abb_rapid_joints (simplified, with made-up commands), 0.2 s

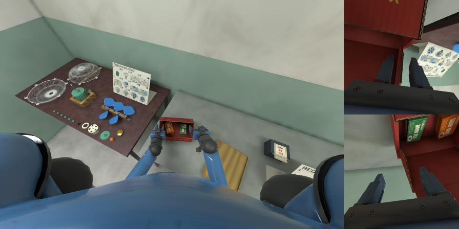R joints -13 -23 125 -3 -51 9, 455 -137 179, 76 14 -63, -12 99 8, 76. L joints -26 -20 104 -48 -33 57, 477 119 119, 90 1 -45, -2 100 -1, 36. Torso joints 755. Base. Camera 98 4 889, 54 4 -84, 7 -100 0
T_ROB_R: MoveAbsJ [-13.0,-23.1,124.6,-2.6,-50.7,9.1], v10, fine, tool0;
T_ROB_R: g_MoveTo 76.2;
T_ROB_L: MoveAbsJ [-26.4,-20.3,104.4,-48.4,-33.0,56.8], v10, fine, tool0;
T_ROB_L: g_MoveTo 35.5;
Set_torso [754.9];
Set_base [0.0,0.0,0.0];

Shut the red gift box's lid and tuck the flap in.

T_ROB_R: MoveAbsJ [-1.9,-20.3,126.3,15.9,-61.5,-10.9], v400, fine, tool0;
T_ROB_R: g_MoveTo 78.8;
T_ROB_L: MoveAbsJ [-27.0,-20.6,96.9,-69.3,-27.1,78.0], v500, fine, tool0;
